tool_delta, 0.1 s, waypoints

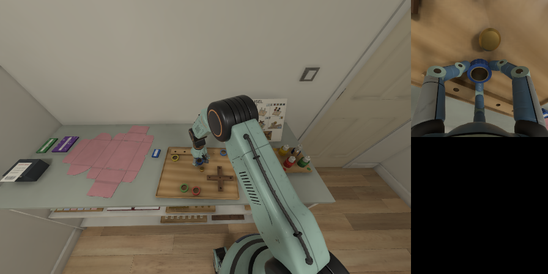R -38 742 473, 0 100 0, -100 0 1, 40, tips 0 -28 146, 24 14 146, -25 14 146. Base. Head -8 48. Camera 766, 0 74 67, 100 0 0

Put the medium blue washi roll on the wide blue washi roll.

R500499483500500500485t500512495i484491493m515492493 B500500500 E504500
